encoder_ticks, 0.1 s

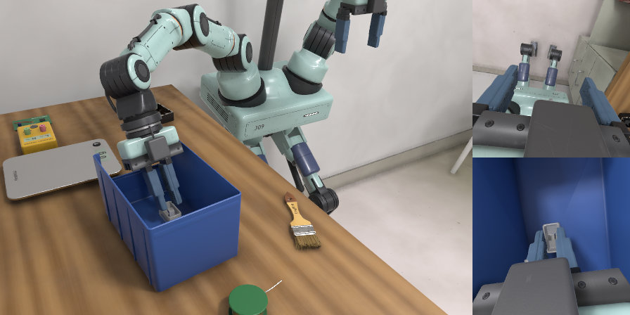R joints 44 37 7 41 10 67 -54, 426 -580 44, 42 10 -90, 11 -99 -6, 18. L joints -49 22 -1 75 -21 91 46, 294 -42 221, 0 0 -100, 0 -100 0, 94. Torso joints 206. Camera 994 -766 476, -75 43 -51, 49 87 1
2551,2472,2127,2518,2158,2812,1439,18,1496,2297,2031,2900,1812,3080,2575,94,206

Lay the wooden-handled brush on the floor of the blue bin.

2543,2451,2123,2498,2153,2843,1457,18,1496,2296,2031,2902,1812,3080,2575,94,206
